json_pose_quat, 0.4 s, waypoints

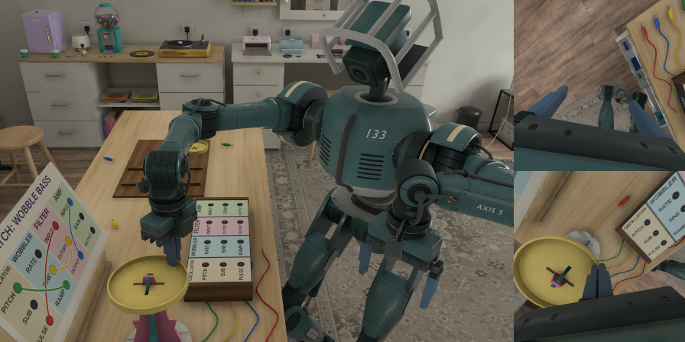R 588 -101 199, 1 1 -100, -98 -21 -1, 1. L 377 268 234, 0 0 -100, 0 -100 0, 110. Base. Camera 979 487 787, -64 -59 -49, -69 73 2
{"right": {"position": [0.588, -0.101, 0.199], "rotation": [0.006, -0.777, 0.630, 0.000], "gripper": 0.001}, "left": {"position": [0.377, 0.268, 0.234], "rotation": [0.000, -1.000, 0.000, 0.000], "gripper": 0.110}, "base": [0.000, 0.000, 0.000]}

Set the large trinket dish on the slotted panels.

{"right": {"position": [0.587, -0.100, 0.138], "rotation": [0.005, -0.775, 0.632, 0.003], "gripper": 0.000}, "left": {"position": [0.378, 0.267, 0.234]}, "base": [0.000, 0.001, 0.001]}
